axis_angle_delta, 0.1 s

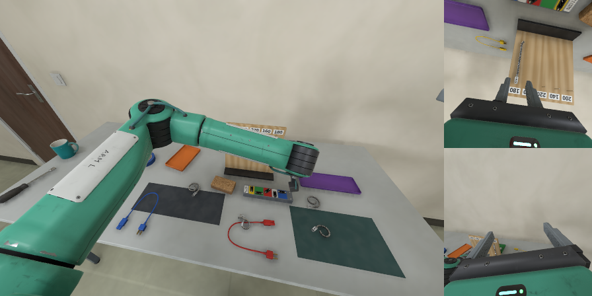R 448 -420 551, 99 14 -7, 15 -98 14, 110. L 610 -177 258, 81 -8 -58, 9 100 0, 34. Base. Head 5 39. Camera 140 4 645, 77 7 -63, 9 -100 0

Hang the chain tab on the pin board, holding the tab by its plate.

right position: 0.0 0.0 0.0; rotation: -0.73 -0.51 -0.44 0.1
left position: -2.8 0.3 1.4; rotation: 0.51 0.47 0.72 0.2
base: 0.0 0.0 0.0
